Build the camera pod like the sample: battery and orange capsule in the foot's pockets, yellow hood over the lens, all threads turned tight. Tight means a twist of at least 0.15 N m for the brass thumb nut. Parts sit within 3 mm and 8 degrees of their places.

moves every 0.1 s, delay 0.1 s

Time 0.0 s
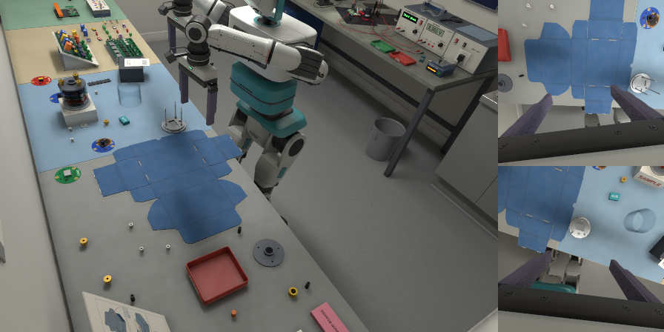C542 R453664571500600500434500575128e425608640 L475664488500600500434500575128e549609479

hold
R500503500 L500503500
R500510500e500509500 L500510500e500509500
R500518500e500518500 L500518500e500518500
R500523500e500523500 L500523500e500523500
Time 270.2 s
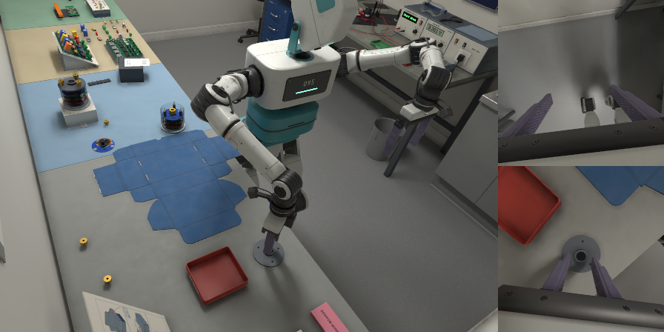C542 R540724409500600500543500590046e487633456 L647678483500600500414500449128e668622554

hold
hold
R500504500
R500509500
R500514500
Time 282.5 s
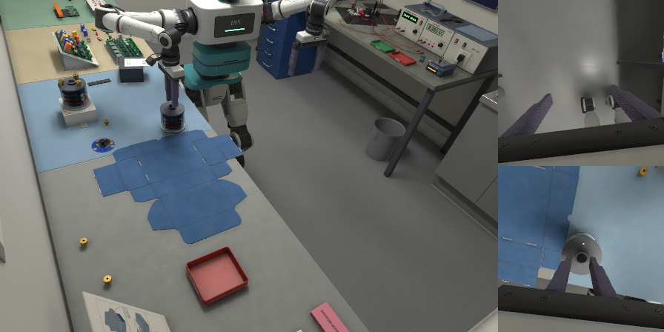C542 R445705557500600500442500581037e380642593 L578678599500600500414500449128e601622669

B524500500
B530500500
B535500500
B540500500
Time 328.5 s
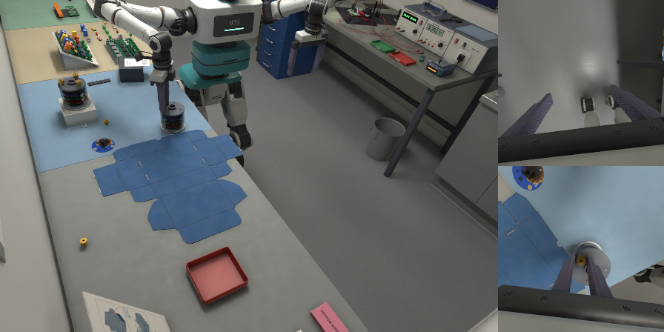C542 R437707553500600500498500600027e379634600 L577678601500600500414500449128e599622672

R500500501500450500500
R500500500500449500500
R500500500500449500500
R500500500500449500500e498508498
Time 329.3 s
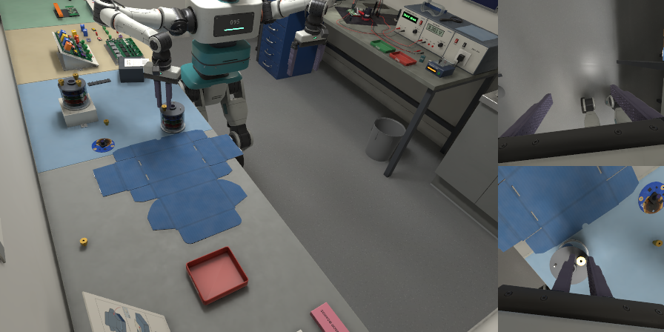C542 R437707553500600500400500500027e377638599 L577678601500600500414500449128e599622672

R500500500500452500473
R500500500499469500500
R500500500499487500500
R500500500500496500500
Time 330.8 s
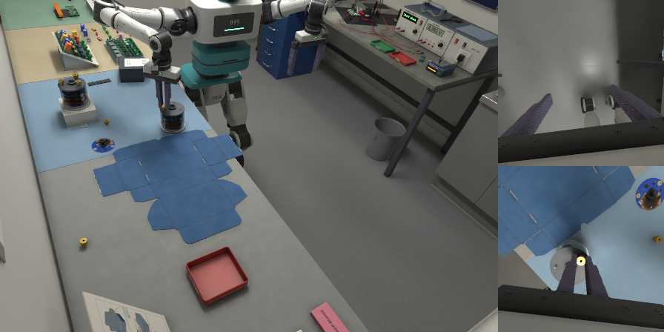C542 R437707553500600500410500544017e378637599 L577678601500600500414500449128e599622672

R500500500500553500500
R500500500500553500500
R500500500500553500500
R500500500500553500500
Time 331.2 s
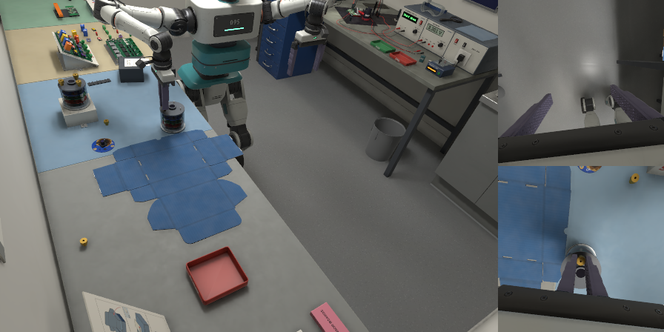C542 R437707553500600500469500595017e378635600 L577678601500600500414500449128e599622672

R500500500500553500500e501496501
R500500500500550500500
R500500500500531500500
hold
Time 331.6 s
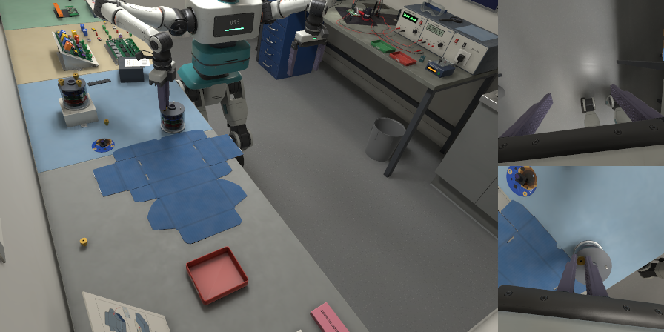C542 R437707553499600500535500594017e379632600 L577678601500600500414500449128e599622672

hold
R500500500500500500500
hold
R500500500500502499500
R500502500500514499500
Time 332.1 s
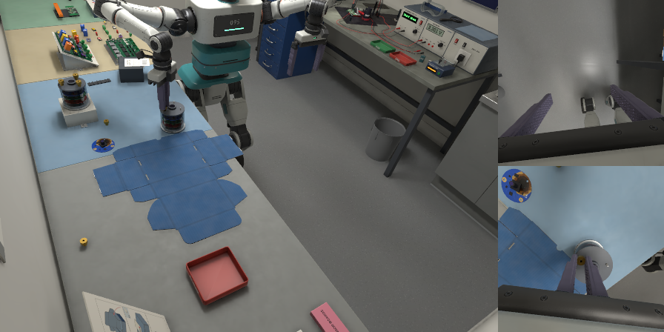C542 R437707553500600500537500593017e379633600 L577678601500600500414500449128e599622672

R500505500500527500500
R500507500500533500500
R500508500500534500500
R500507500501534500500
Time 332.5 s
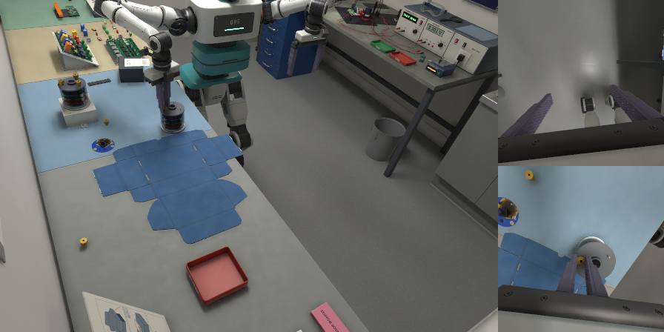C542 R437707553500600500574500567017e380630601 L577678602500600500414500450128e599622672

R500507500501534500500
R500507500500534500500
R500507500500534500500
R500507500500534500500
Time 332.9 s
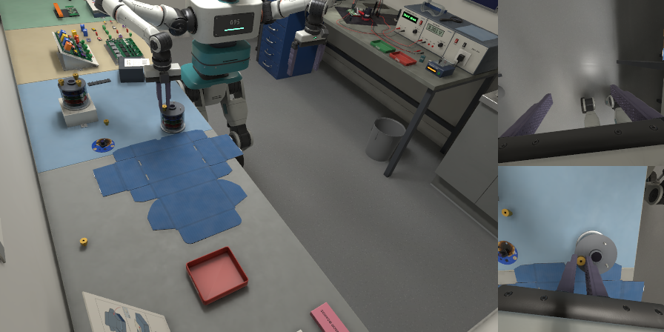C542 R437707553500600500597500522017e381627601 L577678602500600500414500449128e599622672

R500507500501534500500
R500507500501535499500
R500507500500535499500
R500506500500535500500
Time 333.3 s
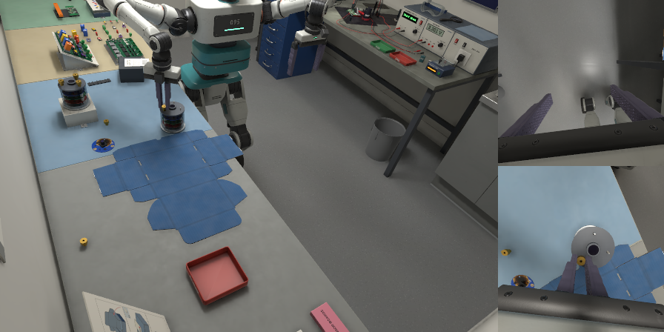C542 R437707553500600500596500472017e382623602 L577678602500600500414500449128e599622672

R500506500501532500500
R500506500501521500500
hold
hold
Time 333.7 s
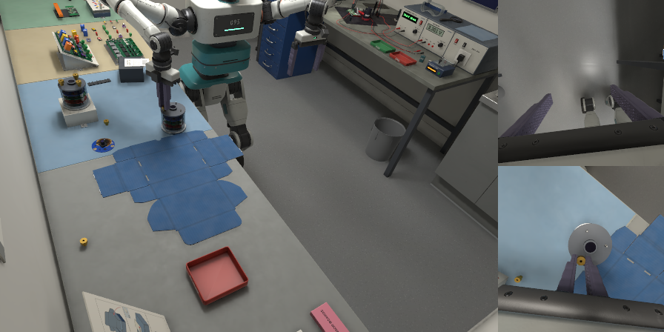C542 R437707553500600500583500445017e384620602 L577678601500600500414500449128e599622672

hold
R499506500500506500500
R499507500500514500500
R499507501501519500500
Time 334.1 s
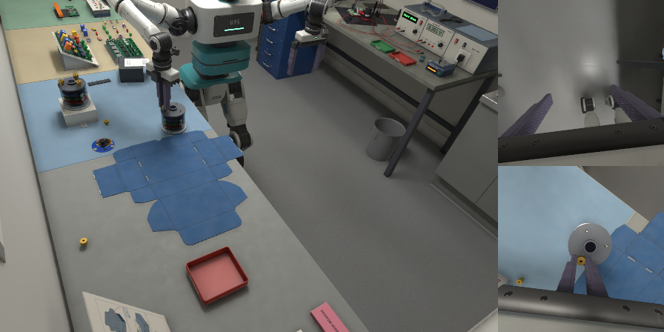C542 R437707553500600499578500437017e384620603 L577678601500600500414500449128e599622672

R499507501501520500500
R499507502501516500500
R500507502
R500507502501503500500
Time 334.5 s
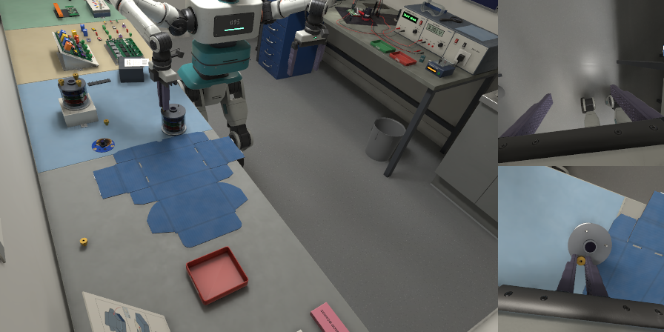C542 R437707553500600499564499423017e386618603 L577678601500600500414500449128e599622672

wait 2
R500501501501501500500
R500502502501501500510
hold
R500501502
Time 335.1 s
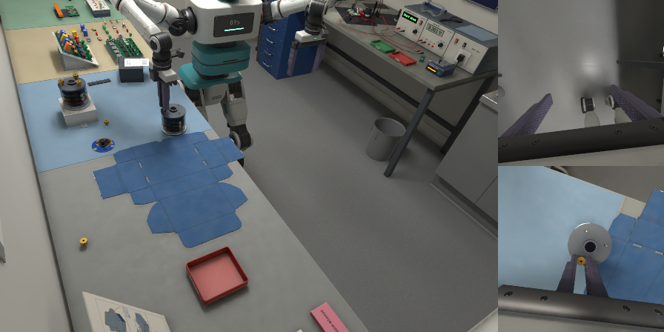C542 R437707553500600499563500422017e386617603 L577678601500600500414500449128e599622672

hold
R500500500501500500500
hold
hold
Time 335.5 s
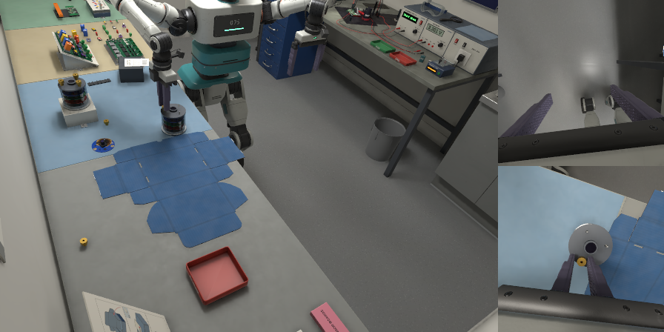C542 R437707553500600500563501422027e386617603 L577678601500600500414500449128e599622672

hold
R500494500
R499488500499498499500
R494487500499491499500
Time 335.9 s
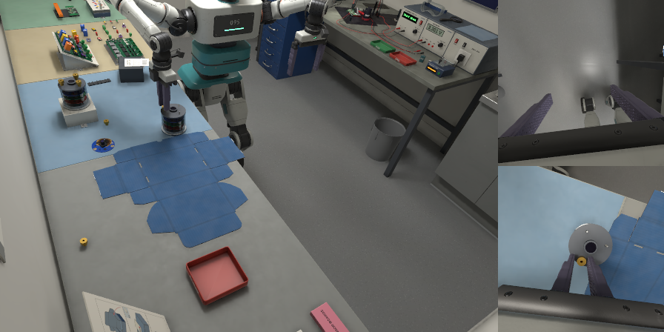C542 R437706553500600500563500422027e385617604 L577678601500600500414500449128e599622672

R487491500500485500500
R483494500500483501500
R482496500500482500506
R481499500500482500500
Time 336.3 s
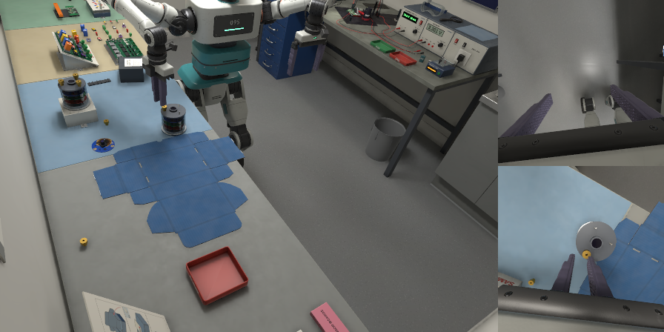C542 R431702553500600500579499438027e380621608 L577678601500600500414500449128e599622672

R480500500500482501500
R480500500500482501500
R481501500500482500500
R481502500500482500500
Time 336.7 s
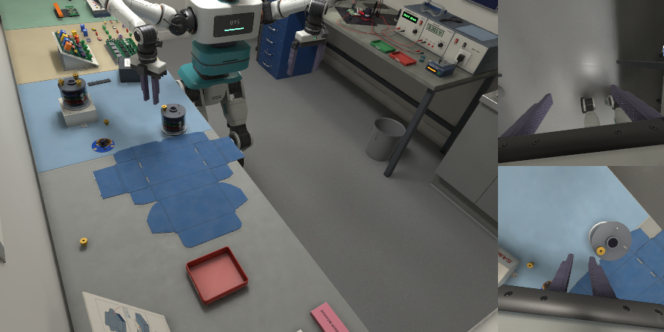C542 R423701553501600500593499462033e374627611 L577678601500600500414500449128e599622672

R481502500501482501500
R481502500500482501500
R481503500500482500500
R481503501500481500500
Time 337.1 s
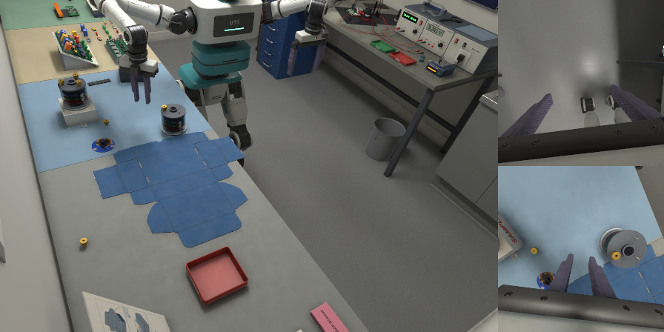C542 R414702552501600500599499489033e371630614 L577678601500600500414500449128e599622672

R481503500500481501500
R481503500500482501500
R481504500500482501500
R481505500500482500500
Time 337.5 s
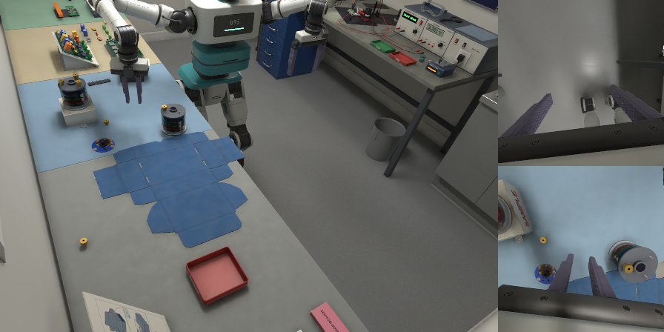C542 R406704552500600500598500518033e369631618 L577678601500600500414500449128e599622672

R481505500500482500500
R482505500500482500500
R482506500500482501500
R482506500500482501500
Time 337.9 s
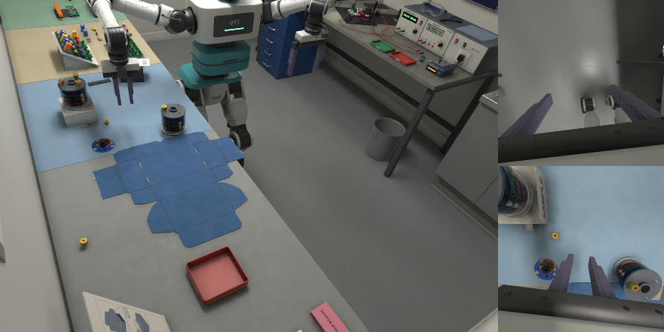C542 R398706552500600500590499544033e368631620 L577678601500600500414500449128e599622672

R482507500500481500500
R482507500500481500500
R482508500500482500500
R483509500500482500500
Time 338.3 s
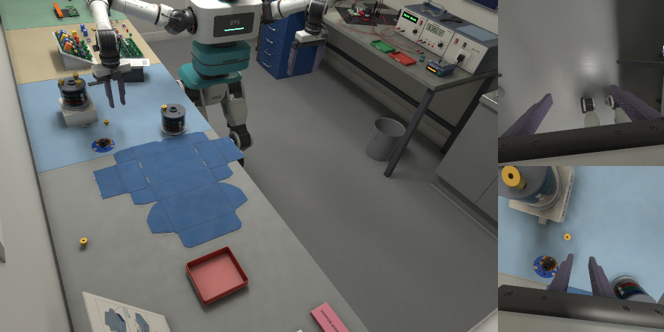C542 R390709551500600500574500568033e367632622 L577678601500600500414500449128e599622672

R484510500500482500500
R485511501500482501500
R485512500500482501500
R486514500500483500500
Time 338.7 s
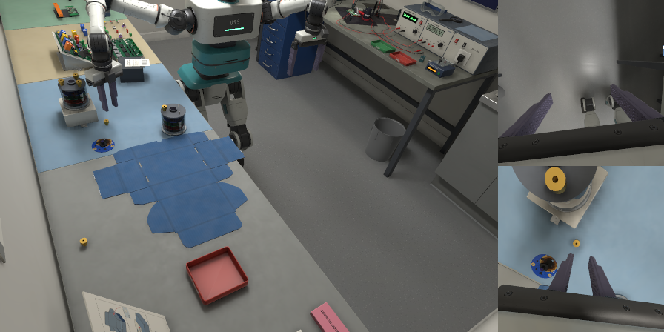C542 R383714551500600500552500585033e366633623 L577678601500600500414500449128e599622672

R487517500500485500500
R490517500500491500500
R494516500
R498510500
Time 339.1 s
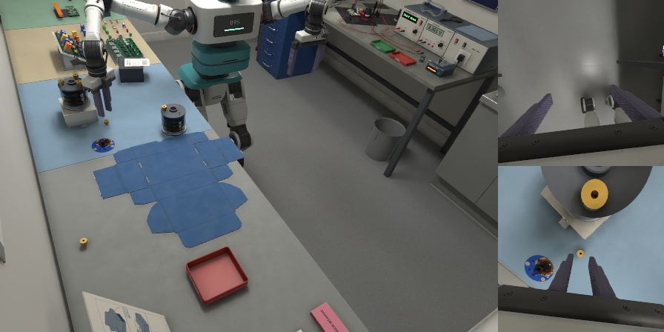C542 R378721551500600501536499593033e365635622 L577678601500600500414500449128e599622672

hold
hold
R500500500
hold
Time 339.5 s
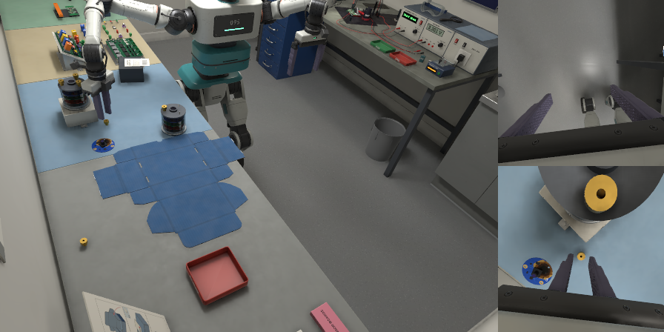C542 R377723551500600501536499593033e365635622 L577678601500600500414500449128e599622672

R500502500500498500500
R500504500500496500500
R500507500499493500500
R501510500499490500500
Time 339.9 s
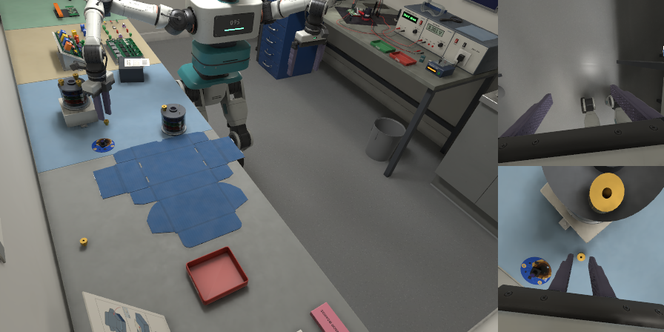C542 R377725551500600500531500595033e365636622 L577678601500600500414500449128e599622672

R501510500500490500500
R500511501500493500500
R499510500500496500500
R500509500
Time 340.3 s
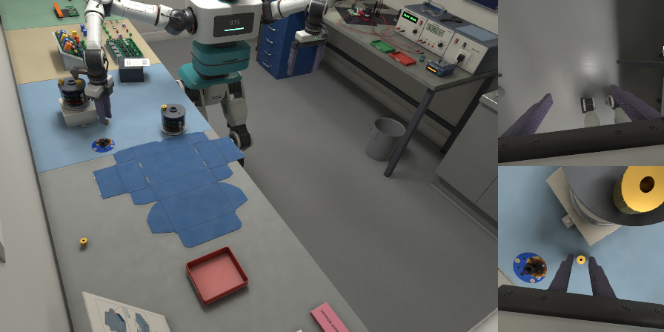C542 R377729551500600500520500598033e365637621 L577678601500600500414500449128e599622672

R500506500
hold
hold
R500499500500500500466
R500500500
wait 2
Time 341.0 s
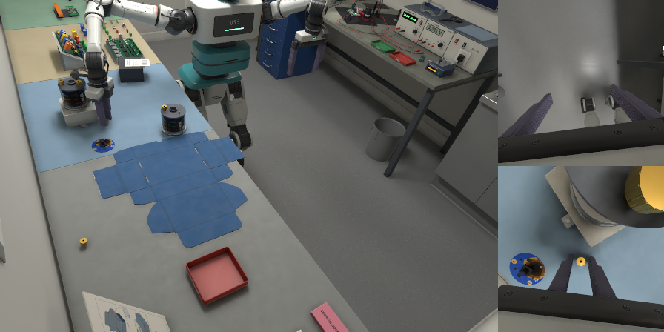C542 R377731551500600500519500598033e365638621 L577678601500600500414500449128e599622672

hold
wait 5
R501500499
hold
hold
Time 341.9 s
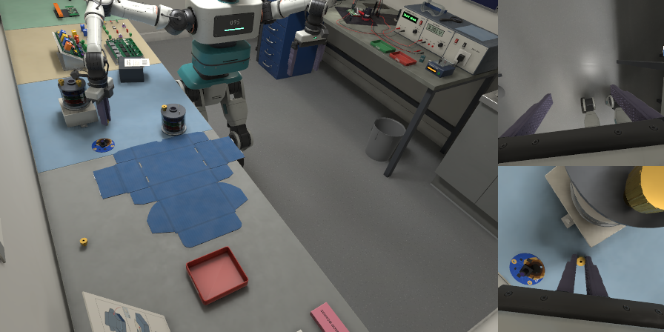C542 R378731551500600500519500598017e365638620 L577678601500600500414500449128e599622672

hold
R500492500
R500483500500499500500
R501477500500494500500
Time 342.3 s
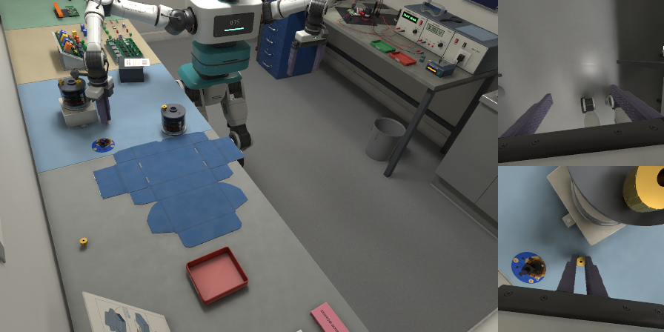C542 R378727551500600500519500598017e365637621 L577678601500600500414500449128e599622672

R503474500500488500500
R507474500500484500500
R511476500500482500500
R514478499500481500500
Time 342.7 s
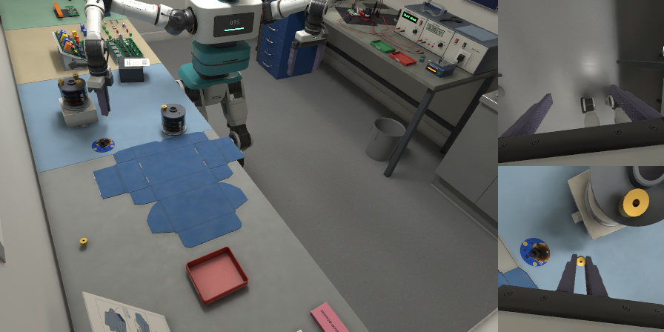C542 R381716551500600500496500600017e365635623 L577678601500600500414500449128e599622672

R517479498500482500500e499505498
R520482499501482500500
R522484499501482500500
R523486499500482500500
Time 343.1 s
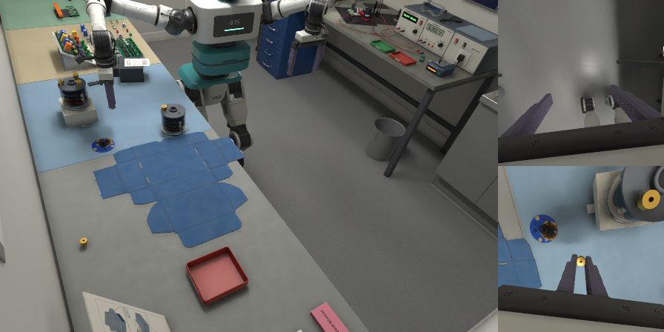C542 R389708551500600500468500595017e365637622 L577678601500600500414500449128e599622672

R524488498500482500500
R524489498500481500500
R525490498500481500500
R525491499500482499500
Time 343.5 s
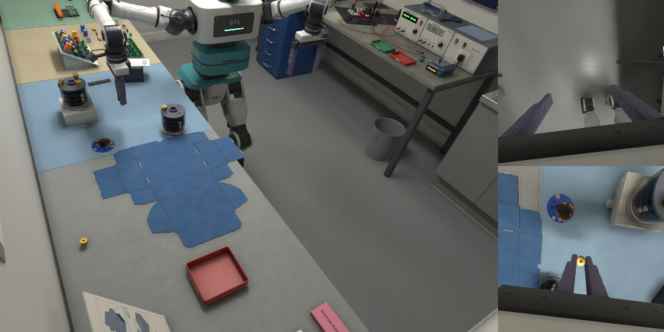C542 R400703550499600500443500582017e366640617 L577678601500600500414500449128e599622672

R526492499500482499500
R526493498500482500500
R526494498500482500500
R526495498500482500500
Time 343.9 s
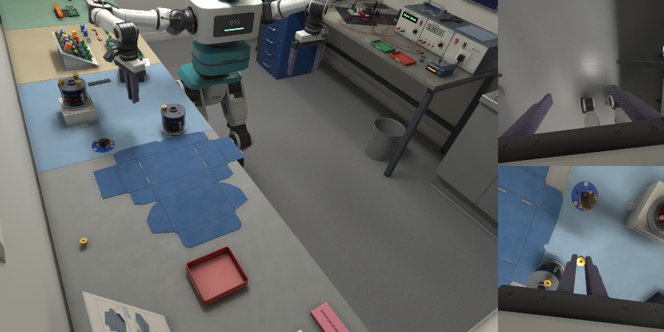C542 R411699550500600500422500563017e368648610 L577678601500600500414500449128e599622672

R526495498500482500500
R524496499501484500500e515537471
R522497499501485500500e514520478
R522497498500485500500e511505483
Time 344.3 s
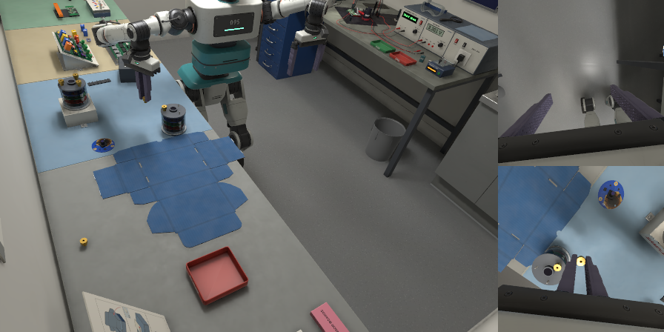C542 R422697550500600500409500541017e374662599 L576678601500600500414500450128e599622672

R524498498500484500500e511499486 Le500502500
R527498498500482500500e512499484
R527498498500482499500e513498484
R527499499500482499500e512497486
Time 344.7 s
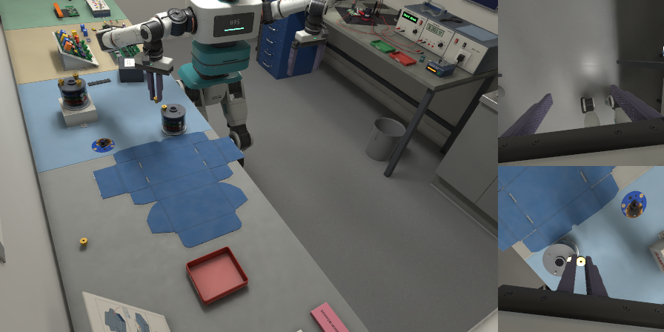C542 R433697550500600500401500516017e380661592 L577678601500600500414500449128e599622672

R527500498499482499500e515499485
R528501498500483500500e516499484
R530504498500485500500e516497485
R528506498500489499500e515496487
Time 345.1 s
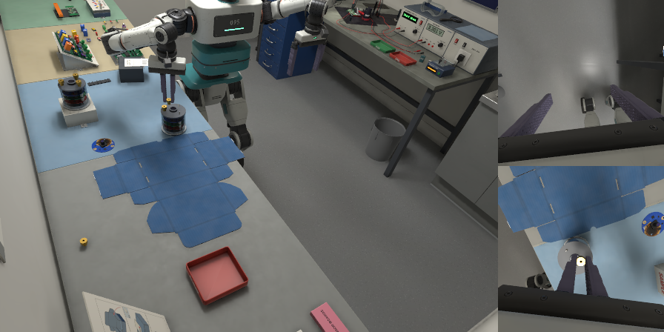C542 R446697549500600500401500490017e388660585 L577678601500600500414500449128e599622672

R521508499500495499500e509496492
R513507499
R506504500
hold
